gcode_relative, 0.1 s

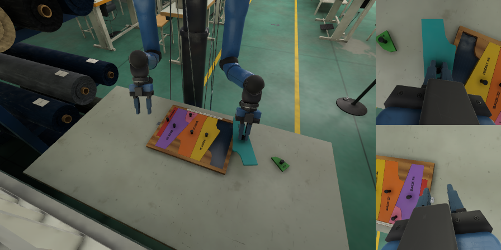R 485 -143 127, 49 9 -87, 13 -99 -2, 42. L 522 314 81, 53 0 -85, -3 -100 -2, 15. Base. Camera 997 161 684, -63 -12 -76, -17 98 -1

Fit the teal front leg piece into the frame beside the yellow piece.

T2 G91 G1 X2.6 Y-14.5 Z0.1 A-0.2 B0.0 C-4.0 S0.3
